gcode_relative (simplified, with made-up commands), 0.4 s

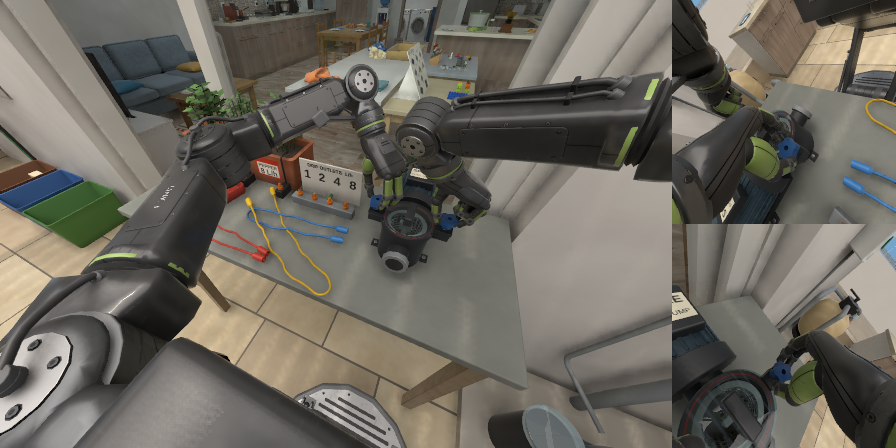R 497 -47 151, 1 -2 -100, 37 -93 2, 27, tips 14 26 124, 23 68 125, 5 69 125, -10 43 56, -22 42 51. L 497 109 155, 1 -1 -100, 51 86 -1, 28, tips 15 -26 124, 24 -69 126, 6 -69 126, -10 -43 56, -22 -42 51. Base. Head 24 46. Camera 96 33 482, 63 28 -72, 41 -91 0

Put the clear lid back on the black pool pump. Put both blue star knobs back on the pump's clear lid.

T1 G91 G1 X0.9 Y-0.4 Z0.3 A0.2 B0.1 C17.8 S39.3
T1 M100 (thumb) -2.3 -20.5 3.8
T1 M100 (index) 1.2 14.5 2.1
T1 M100 (middle) -0.1 14.6 2.7
T1 M100 (ring) 0.1 -1.1 2.1
T1 M100 (little) 0.3 -1.0 0.9
T2 G91 G1 X1.0 Y-0.4 Z-0.8 A0.1 B0.3 C17.8 S39.9
T2 M100 (thumb) 0.1 20.6 4.1
T2 M100 (index) 0.0 -14.9 2.1
T2 M100 (middle) 0.0 -14.2 2.4
T2 M100 (ring) 0.1 0.1 1.5
T2 M100 (little) -0.2 1.0 2.1
M100 (base) 0.1 0.1 0.0
